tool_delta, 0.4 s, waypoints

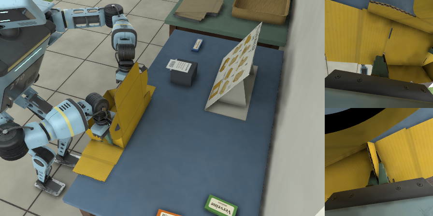R -221 959 714, 13 99 -7, -50 0 -86, 3. L -178 924 965, -8 97 -24, -32 -26 -91, 0. Base. Camera 1755, 0 73 68, 100 1 0

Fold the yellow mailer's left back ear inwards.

R500500514499499499501 L539453485489525511501
